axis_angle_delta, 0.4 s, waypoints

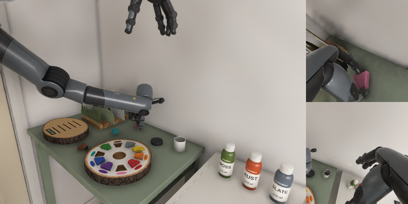R 505 -22 467, 0 0 -100, 100 0 0, 96, tips 17 -13 122, 29 106 123, 6 107 125, -18 107 121. L 646 279 21, -1 0 -100, -13 -99 0, 17, tips 17 -23 123, 26 -69 125, 6 -44 75, -13 -40 67. Camera 204 -500 453, 53 78 -33, 83 -55 3

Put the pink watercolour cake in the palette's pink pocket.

right position: 0.0 0.0 0.0; thumb: 0.0 0.0 0.0
left position: 0.0 -0.1 0.3; gripper: 0.1; thumb: 0.1 -1.0 -0.2; index: -0.1 1.1 -0.3; middle: 0.0 0.0 -0.3; ring: 0.0 0.0 -0.3
